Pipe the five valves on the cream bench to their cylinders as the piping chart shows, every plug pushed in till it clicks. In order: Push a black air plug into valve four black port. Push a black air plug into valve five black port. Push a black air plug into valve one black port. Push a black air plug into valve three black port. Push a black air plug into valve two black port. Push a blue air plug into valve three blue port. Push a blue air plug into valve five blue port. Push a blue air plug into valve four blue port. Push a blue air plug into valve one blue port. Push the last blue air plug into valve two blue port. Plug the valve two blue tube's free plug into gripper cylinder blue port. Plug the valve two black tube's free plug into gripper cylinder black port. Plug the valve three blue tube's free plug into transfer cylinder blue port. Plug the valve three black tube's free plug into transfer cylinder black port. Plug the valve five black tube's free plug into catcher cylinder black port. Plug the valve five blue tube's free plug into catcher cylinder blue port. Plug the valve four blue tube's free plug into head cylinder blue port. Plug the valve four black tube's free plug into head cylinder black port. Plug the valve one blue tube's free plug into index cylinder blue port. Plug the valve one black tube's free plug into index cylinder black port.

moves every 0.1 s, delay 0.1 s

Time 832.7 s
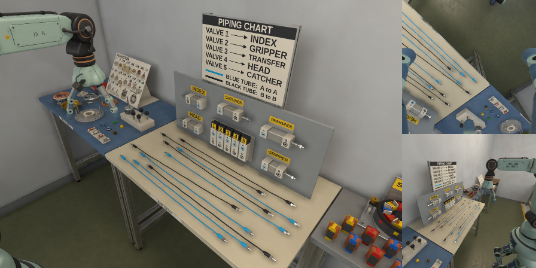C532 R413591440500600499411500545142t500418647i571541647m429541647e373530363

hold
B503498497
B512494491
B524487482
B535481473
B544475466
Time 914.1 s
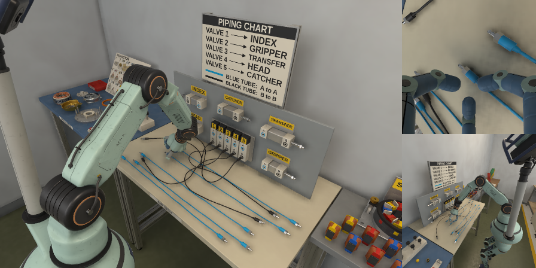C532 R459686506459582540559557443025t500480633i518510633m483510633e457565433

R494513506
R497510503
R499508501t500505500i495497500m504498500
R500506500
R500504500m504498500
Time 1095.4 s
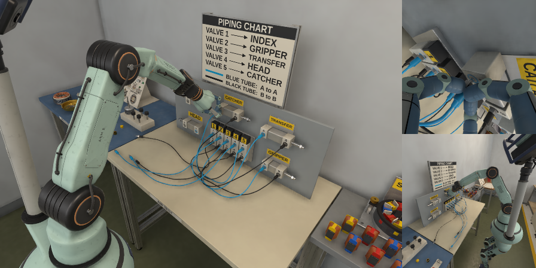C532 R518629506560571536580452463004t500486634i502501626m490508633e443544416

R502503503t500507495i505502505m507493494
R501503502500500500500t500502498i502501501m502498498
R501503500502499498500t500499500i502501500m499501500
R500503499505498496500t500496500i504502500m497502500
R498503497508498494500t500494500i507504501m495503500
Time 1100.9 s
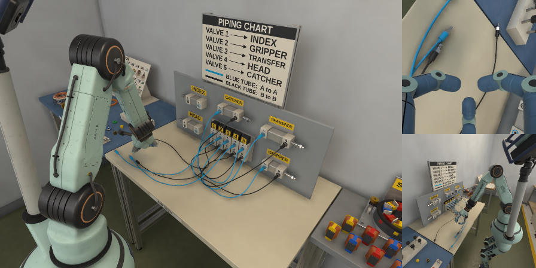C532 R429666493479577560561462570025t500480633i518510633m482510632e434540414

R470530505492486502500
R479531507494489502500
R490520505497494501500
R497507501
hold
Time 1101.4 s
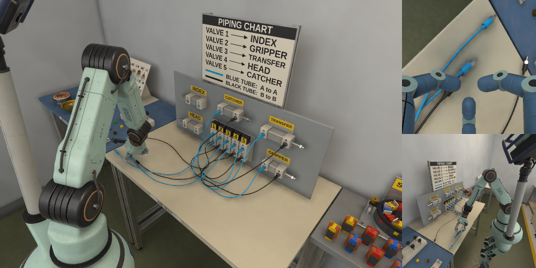C532 R417679495467582547547471584025t500480633i518510633m482510632e433549427

hold
R495509506
R491518511500499500500
R490520513
R492517512
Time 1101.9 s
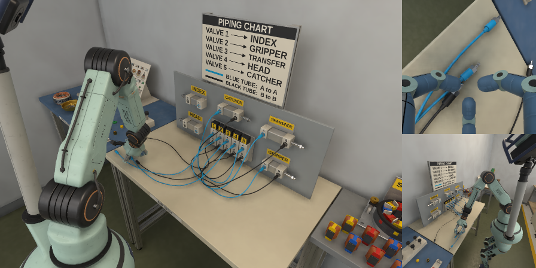C532 R415684498467582546546471584025t500480633i518510633m482510632e433552432

R493515510
R495513507
R498511504
R500508501t500506500i496497500m504498500
R500506500
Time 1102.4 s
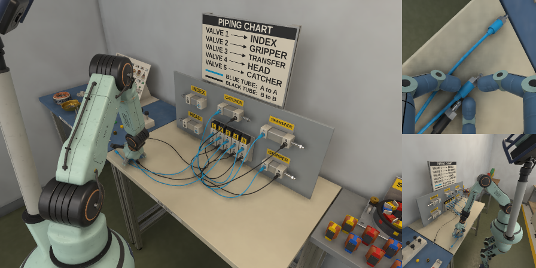C532 R412691501466582546546471584024t500481632i518510633m482510632e432559439

R500506500i496497500
R501505501500500500500t500503501i496498500m504497500
R501505502t500503501i496498500
Rt500498501i499500500m499499500
Rt500501499i496498498m502497498
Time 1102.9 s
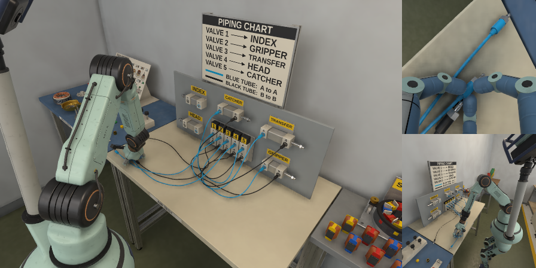C532 R412691501466582546546472584012t500487632i513507633m488509633e432559439

Rt500503498i494497496m504496497
Ri494496496m505496497
Ri494497497
hold
R500503501
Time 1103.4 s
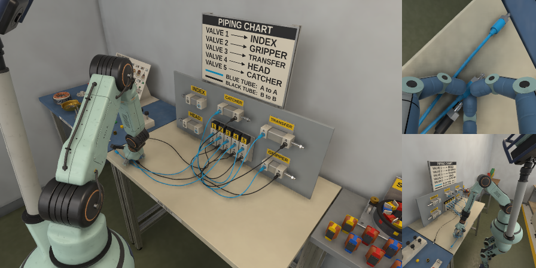C532 R412692501467582546546472584009t500487632i509505630m488509632e432559439

R501494500
R502484499501502500500
R507475498503507500500i499499500m504496497
R513472499505512500500i501500501m503497498
R520475502506516500500
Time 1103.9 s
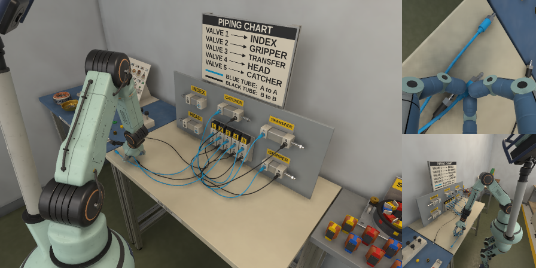C532 R414684501470581551552469580008t500487632i507504629m488508632e432554435

R525480505506518499500
R529484507505518498500
R531488508504518498500i499500500m503496497
R533491508503518498500m504496497
R533492509503518497500i498499499
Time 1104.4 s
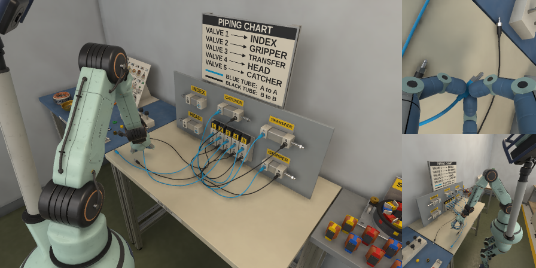C532 R429675504491576564574462556008t500487632i508504630m488508632e432548427

R534492510503519497500
R534493510502519498500
R535494510502519498500t500504498
R534495510502519498500
R534495511501519499500
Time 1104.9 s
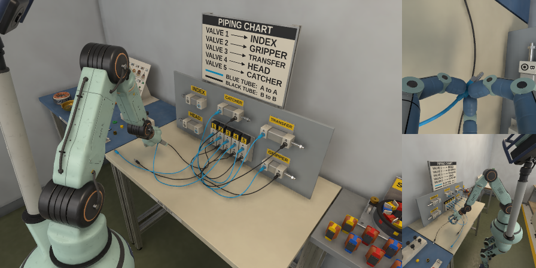C532 R448671510516573566586457527008t500487633i507504629m488508632e433548427

R535496511501519500500
R535498511501519500500
R535499512501519501500
R534500513501519502500
R533501515502519503500
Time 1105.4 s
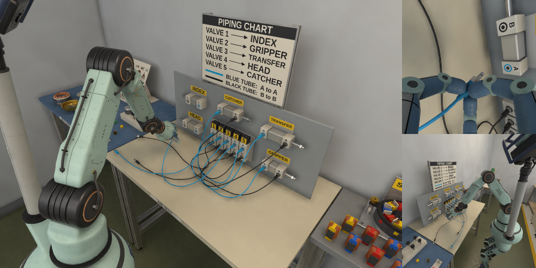C532 R468669516537573558591458495007t500487633i507504629m488509632e435551430

R531504518502518505500t500504497m505495496
R529507519502516505500i500500501
R524508519502512504500i501500501m504496497
R517507516502507502500m504495496
R509505509501504501500m504495497
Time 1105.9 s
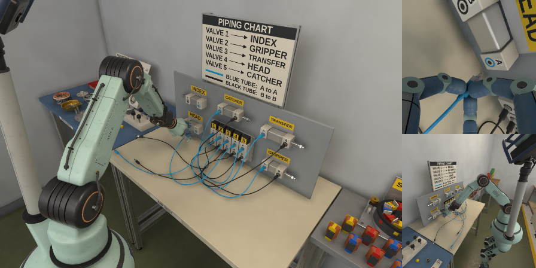C532 R483673525546574549589466469008t500487633i507504629m489509632e439560438

Rt500503498m503496497
Ri501501501
hold
hold
hold
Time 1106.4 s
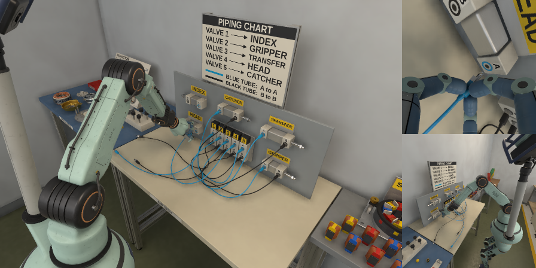C532 R484673527547574548588466467008t500487633i508505630m489509632e440562439

hold
hold
hold
hold
R503500503500502501500i499499500
R505501506499504502500i498499499
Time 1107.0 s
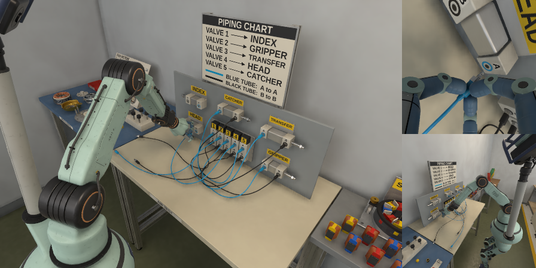C532 R484673527547574548588466467008t500487633i508505630m489508632e440562439

R505501506m503496498
R504500505
R504500505t500504497
R505500505
R506500506501500499500
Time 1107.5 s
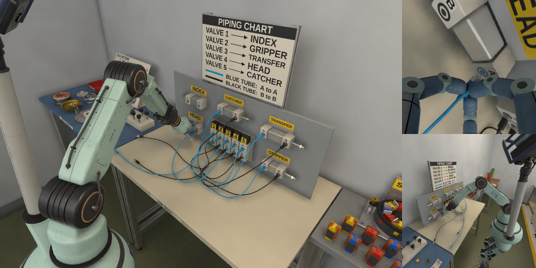C532 R487674530547575546587467464007t500487633i507504629m489508632e441565441

R507499507502500498500
R505500506502500498500m505495496
R503500503t500505497i500499500
Rt500506496i500499500m507495495
hold
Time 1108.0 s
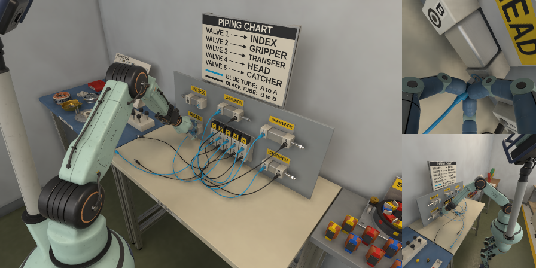C532 R489673532549573547587466463007t500487633i506504628m488508633e442566442

Rt500504497m505496496
R501501501t500501499m502499499
R501501500t500499500i501501500m499500500
R500501499502500497500t500497500i503502500m497502500
R499502498505500494500t500495500i505503500m495503500
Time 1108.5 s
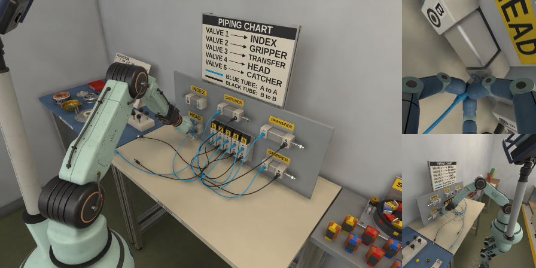C532 R489673532549573548586466463008t500486633i506504628m487508633e442566442

R497502497508499491500m496502500
R496502496510499490500i504502501m499501500
R495502496511499489500i504502503m500499500
R495502496511499489500i504502503
R495502496511498489500i504502503
